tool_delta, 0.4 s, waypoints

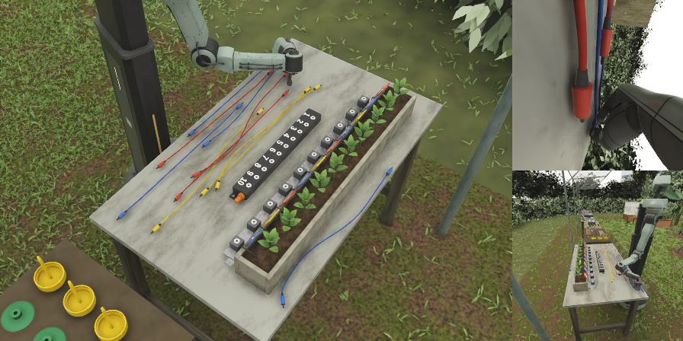R 160 1457 1858, 51 48 71, -80 -3 60, 0, tips 20 46 147, 21 73 150, 8 52 85, -14 48 75. Base. Camera 2270, 0 77 63, 100 0 0

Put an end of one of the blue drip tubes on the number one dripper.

R490499493501501500500t500503499i501493498m500500493r500501495 B500500500
